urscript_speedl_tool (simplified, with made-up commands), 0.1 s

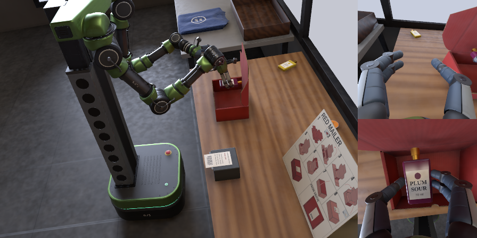R 102 1114 1477, 31 95 -1, -1 -1 -100, 51, tips 0 -32 145, 12 35 147, -12 35 146. L 49 1084 1706, 94 34 -2, -2 0 -100, 58, tips 0 38 145, 12 -37 146, -12 -37 146. Base. Camera 1235, -10 67 74, 99 15 0

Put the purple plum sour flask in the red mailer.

right: speedl(in_tool([-0.055, 0.009, 0.157, 0.03, 0.02, 0.01]), a=5)
right: rq_move(182)
right: set_thumb([0.000, 0.000, 0.000])
right: set_index([0.000, 0.000, 0.000])
right: set_middle([0.000, 0.000, 0.000])
left: speedl(in_tool([0.000, 0.000, 0.000, 0.00, 0.00, 0.00]), a=5)
left: rq_move(137)
left: set_thumb([0.000, 0.000, 0.000])
left: set_index([0.000, 0.000, 0.000])
left: set_middle([0.000, 0.000, 0.000])
set_base([0.000, 0.000, 0.00])
